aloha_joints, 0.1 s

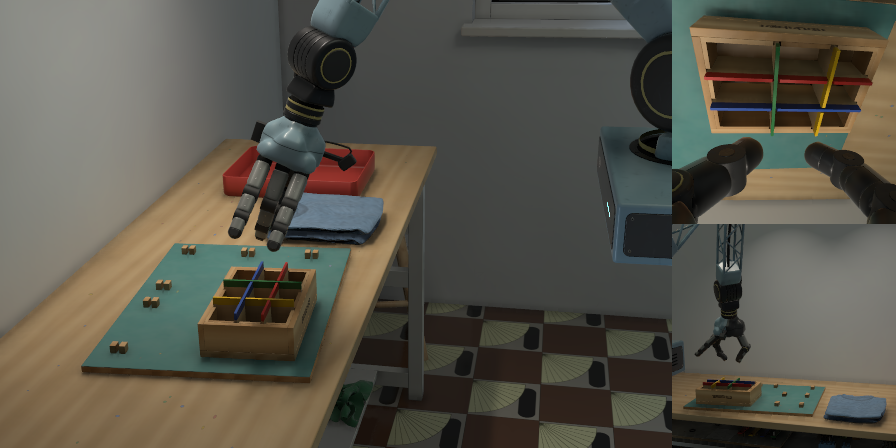R joints 37 38 37 122 -56 13 -49, 688 -20 194, 33 13 -94, -9 99 11, 33, tips 0 -29 176, 30 125 157, 0 27 178, -30 123 159. Torso joints 565. Camera 289 1389 755, 19 -91 -36, -98 -19 -3
[0.642, 0.657, 0.651, 2.135, -0.984, 0.233, -0.863, 0.22, 0.000, -0.029, 0.176, 0.030, 0.125, 0.157, 0.000, 0.027, 0.178, -0.030, 0.123, 0.159, 0.565]

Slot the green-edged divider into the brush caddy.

[0.730, 0.626, 0.753, 2.154, -0.924, 0.286, -0.922, 0.22, 0.000, -0.030, 0.176, 0.030, 0.125, 0.156, 0.000, 0.028, 0.178, -0.030, 0.124, 0.157, 0.565]
